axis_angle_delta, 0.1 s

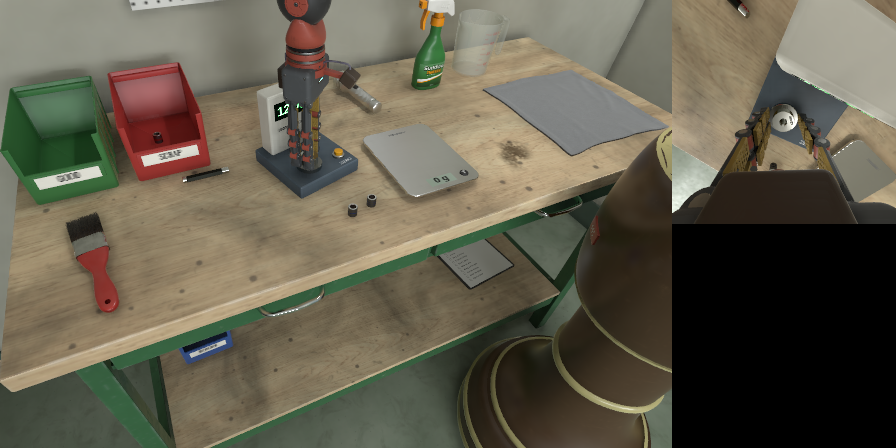R 769 99 66, -1 0 -100, 0 -100 0, 46. Camera 493 727 555, 23 -67 -71, -94 -35 3

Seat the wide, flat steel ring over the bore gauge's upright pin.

position: 0.0 0.0 0.0; gripper: 5.3
